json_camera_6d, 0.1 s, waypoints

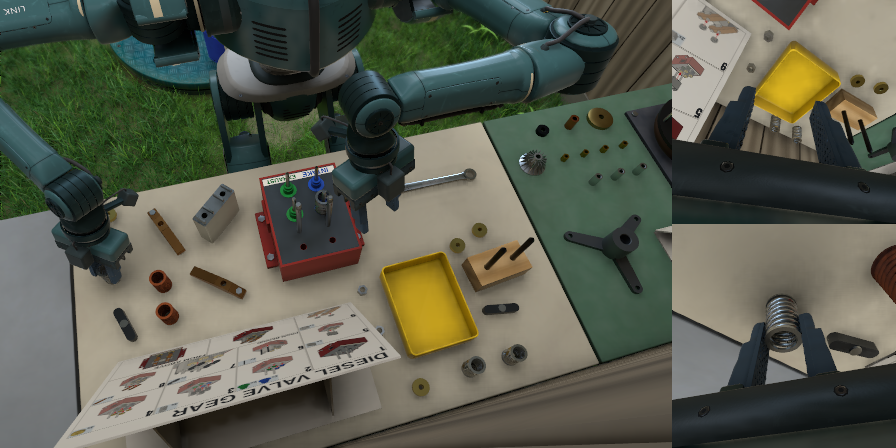R -417 87 873, -15 62 77, 94 34 -9, 29. L 63 -17 736, 11 60 79, 77 -56 31, 52. Base. Camera 881, 5 -43 -90
{"right": {"position": [-0.417, 0.087, 0.873], "rotation": [0.315, -0.707, 0.633, 0.938, 0.336, -0.091], "gripper": 0.029}, "left": {"position": [0.063, -0.017, 0.736], "rotation": [-0.626, -0.578, 0.523, 0.772, -0.556, 0.309], "gripper": 0.052}, "base": [0.000, 0.000, 0.000]}

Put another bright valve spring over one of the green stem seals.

{"right": {"position": [-0.417, 0.086, 0.870], "rotation": [0.315, -0.706, 0.634, 0.937, 0.336, -0.091], "gripper": 0.018}, "left": {"position": [0.084, 0.009, 0.735], "rotation": [-0.607, -0.591, 0.531, 0.788, -0.536, 0.303], "gripper": 0.052}, "base": [-0.001, 0.000, 0.000]}
